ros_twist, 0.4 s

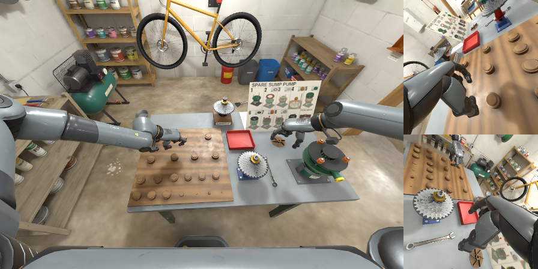R 504 -356 208, 0 -1 -100, 61 80 -1, 50, tips 16 1 124, 28 91 125, 6 44 75, -13 40 66. L 560 139 88, 7 1 -100, -46 89 -2, 20, tips 17 -21 108, 26 -71 109, 6 -44 75, -13 -41 66. Base. Head 0 50. Camera 127 1 706, 64 0 -77, 0 -100 0

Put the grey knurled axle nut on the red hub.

right_twist: {linear: {x: 0.000, y: 0.000, z: 0.000}, angular: {x: 0.00, y: 0.00, z: 0.00}}
right_gripper: {position: 0.050}
right_thumb: {thumb_x: 0.000, thumb_y: 0.000, thumb_z: 0.000}
right_index: {index_x: 0.000, index_y: 0.000, index_z: 0.000}
right_middle: {middle_x: 0.000, middle_y: 0.000, middle_z: 0.000}
right_ring: {ring_x: 0.000, ring_y: 0.000, ring_z: 0.000}
left_twist: {linear: {x: 0.054, y: 0.176, z: -0.052}, angular: {x: 0.01, y: -0.03, z: -0.09}}
left_gripper: {position: 0.020}
left_thumb: {thumb_x: 0.000, thumb_y: 0.000, thumb_z: 0.000}
left_index: {index_x: 0.000, index_y: 0.000, index_z: 0.000}
left_middle: {middle_x: 0.000, middle_y: 0.000, middle_z: 0.000}
left_ring: {ring_x: 0.000, ring_y: 0.000, ring_z: 0.000}
cmd_vel: {linear: {x: 0.000, y: 0.000}, angular: {z: 0.000}}
head: {pan: 0.00, tilt: 0.00}
